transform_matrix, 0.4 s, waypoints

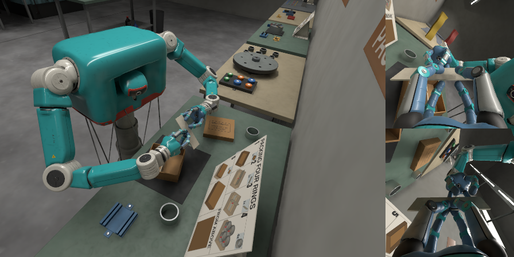R 399 -14 186, -1 100 1, 0 -1 100, 1, tips 0 -6 122, 7 0 123, 0 8 122, -8 0 122. L 376 20 206, 1 -100 3, -1 3 100, 32, tips 0 22 123, 23 0 123, 0 -23 123, -23 0 123. Base. Camera 751 -544 766, -39 65 -65, 81 58 9
right matrix: -1.000 -0.001 -0.007 0.399 -0.007 -0.006 1.000 -0.014 -0.001 1.000 0.006 0.186; gripper: 0.001; thumb: 0.000 -0.006 0.122; index: 0.007 0.000 0.123; middle: 0.000 0.008 0.122; ring: -0.008 0.000 0.122
left matrix: 1.000 -0.008 0.005 0.376 0.006 0.033 -0.999 0.020 0.008 0.999 0.033 0.206; gripper: 0.032; thumb: 0.000 0.022 0.123; index: 0.023 0.000 0.123; middle: 0.000 -0.023 0.123; ring: -0.023 0.000 0.123
base: 0.000 0.000 0.000

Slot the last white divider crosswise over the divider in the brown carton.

right gripper: 0.000; thumb: 0.001 0.017 0.104; index: -0.026 -0.002 0.090; middle: 0.002 -0.023 0.095; ring: 0.022 -0.002 0.096
left matrix: 1.000 -0.009 0.005 0.376 0.006 0.033 -0.999 0.020 0.008 0.999 0.033 0.207; gripper: 0.017; thumb: 0.000 0.014 0.123; index: 0.015 0.000 0.123; middle: 0.000 -0.015 0.123; ring: -0.015 0.000 0.123
